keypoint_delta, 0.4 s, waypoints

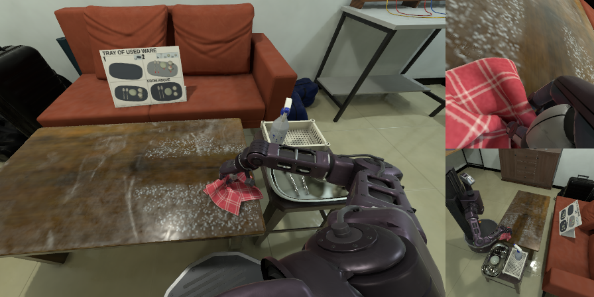R 23 557 321, 8 100 -6, -94 9 34, 0, tips 19 43 100, 17 55 106, 3 43 104, -10 44 102, -24 46 92. Base. Head -24 49. Camera 573, 0 75 66, 100 0 0

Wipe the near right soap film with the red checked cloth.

R398505486488503509488500509t499517489i499480492m500494497r500500500l500500500 B500500500
